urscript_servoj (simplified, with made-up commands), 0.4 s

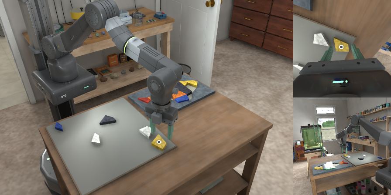R joints -10 66 41 0 73 81, 766 65 63, 0 0 -100, 95 33 0, 60. Torso joints 483. Base. Camera 1300 -426 719, -65 52 -56, 64 77 -3
servoj([-0.1824, 1.1596, 0.7093, 0.0036, 1.2703, 1.4193])
rq_move(115)
set_torso([0.483])
set_base([0.000, 0.000, 0.0000])

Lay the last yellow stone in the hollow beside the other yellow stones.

servoj([-0.1838, 1.1756, 0.7195, -0.0054, 1.2481, 1.4235])
